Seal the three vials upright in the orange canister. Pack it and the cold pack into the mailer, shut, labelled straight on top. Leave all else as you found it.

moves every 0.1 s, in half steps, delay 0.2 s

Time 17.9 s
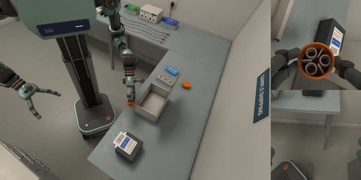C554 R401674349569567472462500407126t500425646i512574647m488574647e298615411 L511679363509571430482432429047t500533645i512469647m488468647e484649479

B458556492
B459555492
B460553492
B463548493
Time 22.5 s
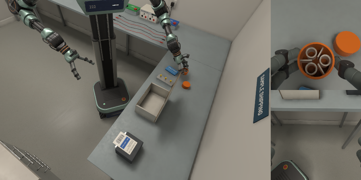C554 R434674413567567468457500410126t500425646i512574647m488574647e335615481 L616702452557575466449500414047t500533645i512469647m488468647e562631543

L500522500
L500546500
L500552500
L499546503
L499536503
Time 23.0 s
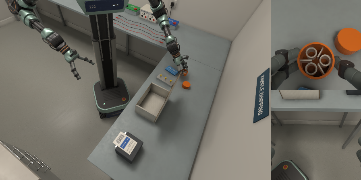C554 R434674413567567468457500410126t500425646i512574647m488574647e335615481 L616707452557575466449500414047t500533645i512469647m488468647e559635542

L498526501
L498512501
hold
hold
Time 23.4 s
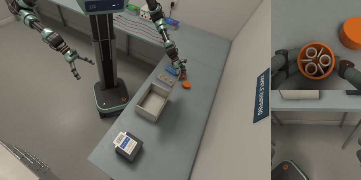C554 R434674413567567468457500410126t500425646i512574647m488574647e335615480 L616715452557575466449500414047t500533645i512469647m488468647e554639538

hold
hold
L503498501
hold
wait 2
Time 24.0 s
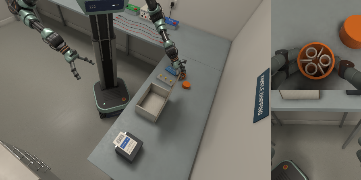C554 R434674413567567468457500410126t500425646i512574647m488574647e335615480 L616716452557575466449500414047t500533645i512469647m488468647e554639538

Lt500493499i500506499m500506499
L498496501t500499500i500501500m500501500
L498494501t500501500i500498500m500498500
L499492503t500502500i500497500m500497500
L497480503t500503500i500496500m500496500
L493464505t500508500i500492500m500492500
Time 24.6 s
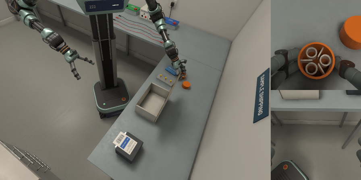C554 R434674413567567468457500410126t500425646i512574647m488574647e335615480 L616715452557575466449500414050t500535646i512468647m488467647e554639538

L488448507i500492500
L485438510
L485446510
L488462507
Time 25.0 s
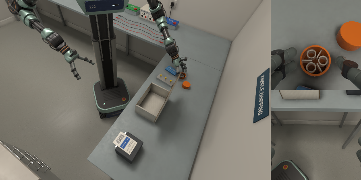C554 R434674413567567468457500410126t500425646i512574647m488574647e335615480 L615710452557575466449500414060t500540646i512462647m488462647e557635542

L495480504m500499500
L498492501
hold
hold
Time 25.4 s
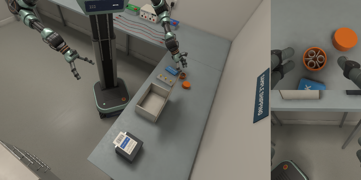C554 R434674413567567468457500410126t500425646i512574647m488574647e335615481 L613700454557574466449500414067t500543646i512458647m488459647e562629546

L490498491507504506500t500496500i500504500m500504500
L480498480511506513500t500488500i500512500m500512500
L469498467517510522500t500488500i500512500m500512500
L457498458523514528500t500488500i500512500m500512500
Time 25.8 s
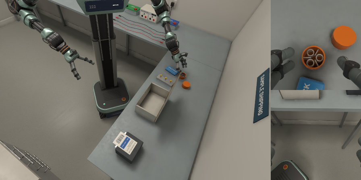C554 R434674413567567468457500410126t500425646i512574647m488574647e335615480 L611700452554577467447501415064t500541646i512460647m488460647e563629546

L452498452527516533500t500488500i500512500m500512500
L452500452527516533500t500488500i500513500m500513500
L450500450528516535500t500497499i500503499m500503499
L450498452528516535500t500493498i500506498m500506498
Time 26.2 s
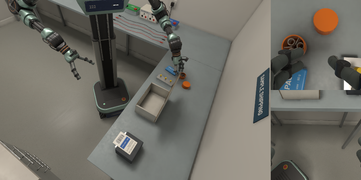C554 R434674413567567468457500410126t500425646i512574647m488574647e335615481 L602700444534591477439503421033t500526646i512475647m488475647e562635535

L453498453524516531500t500498500i500502500m500502500
L459500460521514528500t500493499i500506499m500506499
L468500471517510522500t500491497i500507498m500508498
L478498480511506513500t500499500i500501500m500501500
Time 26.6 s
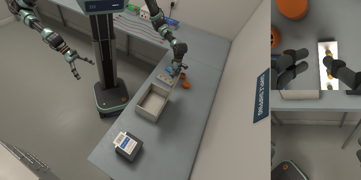C554 R434674413567567468457500410126t500425646i512574647m488574647e335615481 L591701434509599493429501429021t500519645i512481646m488481646e558643515

L488498492507502506500t500497500i500502500m500502500
Lt500505503i500497502m500497502
L501498504500500500500
Lt500504501
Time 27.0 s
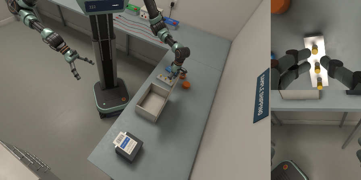C554 R434674413567567468457500410126t500425646i512574647m488574647e335615481 L587701430500600500426500432013t500515644i512485645m488485645e555644503

L501502502
L501520502
L498538501
L498542501
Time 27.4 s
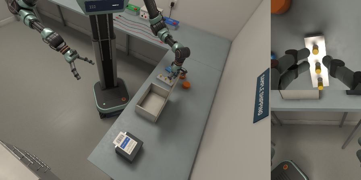C554 R434674413567567468457500410126t500425646i512574647m488574647e335615481 L587702430500600500426500432019t500519646i512483647m488483647e555644503

L501534502
L501518502
hold
hold
